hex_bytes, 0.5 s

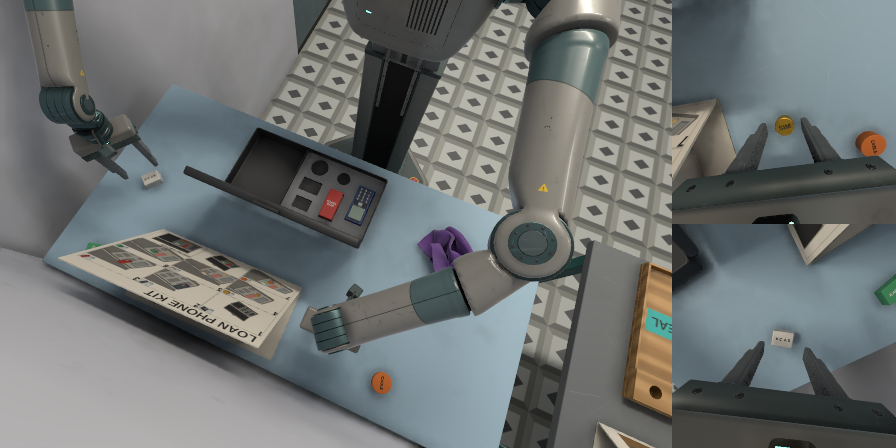R -510 828 431, 0 100 0, -87 0 -49, 72. L 14 878 11, 0 100 0, 92 0 -40, 62. Base. Camera 903, 3 95 31, 100 -3 0

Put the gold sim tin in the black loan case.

800800800800800800709807803808800800800D3C800800800
